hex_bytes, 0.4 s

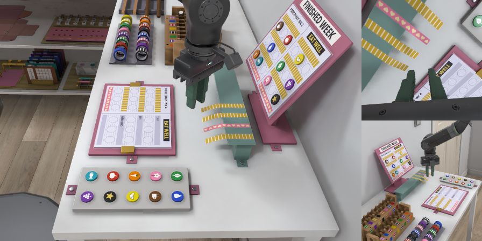R 56 456 595, 0 100 0, -70 0 -72, 22. Camera 564, 3 66 75, 100 -5 0

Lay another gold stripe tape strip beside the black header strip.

86E6CC7EC80C80C444CCF
